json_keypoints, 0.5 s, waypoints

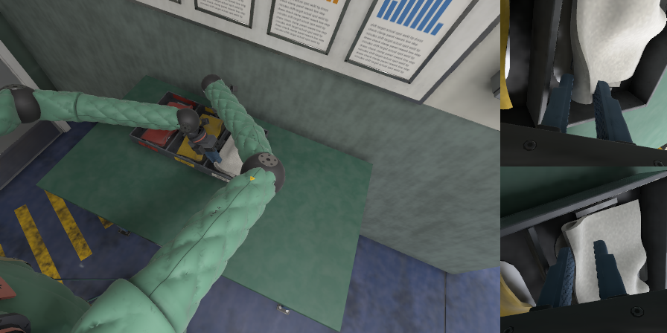R 940 -107 857, 1 -53 -85, 2 -85 53, 22. L 743 -110 855, 1 -53 -85, 1 -85 53, 22. Base. Camera 267 -377 1735, 50 13 -86, 40 -91 10
{"right": {"points": [939.1, -43.2, 958.5, 940.0, -89.0, 845.7, 940.8, -124.5, 867.8]}, "left": {"points": [742.1, -47.0, 957.3, 743.0, -128.1, 866.4, 742.7, -91.9, 844.0]}, "base": [0.0, 0.0, 0.000]}

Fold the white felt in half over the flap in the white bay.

{"right": {"points": [909.0, -37.2, 1036.9, 909.5, -72.2, 920.2, 910.2, -109.6, 938.9]}, "left": {"points": [710.1, 16.4, 1035.6, 710.8, -56.4, 937.9, 710.3, -18.4, 918.8]}, "base": [-0.1, -0.2, -0.002]}
